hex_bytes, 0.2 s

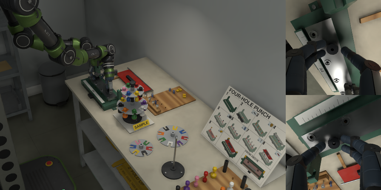R -167 1160 1661, -1 100 6, -23 -6 97, 32, tips 0 -25 145, 12 24 147, -12 24 147. L -252 1162 1798, -6 100 0, 99 6 13, 31, tips 0 25 145, 12 -24 147, -12 -24 147. Base. Camera 2038, 1 58 81, 100 -2 0

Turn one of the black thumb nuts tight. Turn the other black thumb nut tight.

7FF7FF80B803804816C898008238038007D27FF8007C77FB8008008008017FC81BCAC8007CC7FF8008437FF80083A7FC800800800
